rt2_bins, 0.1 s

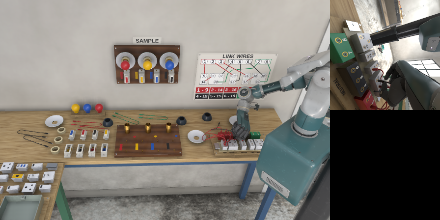R 390 -183 918, 17 54 -82, -93 36 4, 1, tips 18 35 106, 18 59 108, 6 43 73, -10 41 65, -21 40 59. Base. Camera -174 769 1916, 59 -51 -63, -63 -77 3

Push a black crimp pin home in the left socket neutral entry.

0 128 127 129 103 138 129 252 128 128 128 128 128 128 128 128 128 128 128 128 128 128 128 128 128 128
